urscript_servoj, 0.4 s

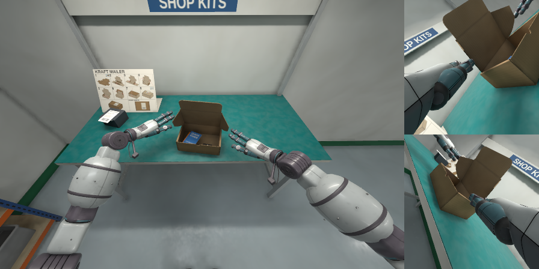R joints 18 53 -18 122 39 -31 -7, 610 -237 851, 47 9 -88, 64 65 41, 36, tips 72 128 92, 38 178 119, 6 190 126. L joints 28 29 -3 107 62 -46 -47, 732 250 875, 54 -17 -82, -57 64 -51, 36, tips 73 -128 92, 38 -179 117, 6 -189 126. Torso joints 492. Base. Head 0 48. Camera 186 0 1457, 67 0 -74, 0 -100 0
servoj([0.3076, 0.9188, -0.3135, 2.1344, 0.6856, -0.5377, -0.1217]) # right
rq_move(178) # right
set_thumb([0.072, 0.128, 0.092]) # right
set_index([0.038, 0.178, 0.119]) # right
set_middle([0.006, 0.190, 0.126]) # right
servoj([0.4845, 0.5061, -0.0513, 1.8595, 1.0789, -0.7975, -0.8138]) # left
rq_move(178) # left
set_thumb([0.073, -0.128, 0.092]) # left
set_index([0.038, -0.179, 0.117]) # left
set_middle([0.006, -0.189, 0.126]) # left
set_torso([0.492])
set_base([0.000, 0.000, 0.0000])
set_head([-0.0005, 0.8359])

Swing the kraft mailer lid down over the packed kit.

servoj([0.6470, 0.9803, -0.4341, 1.9689, 1.1692, -0.7745, -0.4095]) # right
rq_move(179) # right
set_index([0.038, 0.180, 0.118]) # right
servoj([0.7275, 0.6068, -0.1748, 1.7057, 1.2483, -1.0654, -0.8864]) # left
rq_move(180) # left
set_index([0.037, -0.177, 0.119]) # left
set_torso([0.491])
set_base([0.000, 0.000, -0.0003])
set_head([-0.0005, 0.8336])
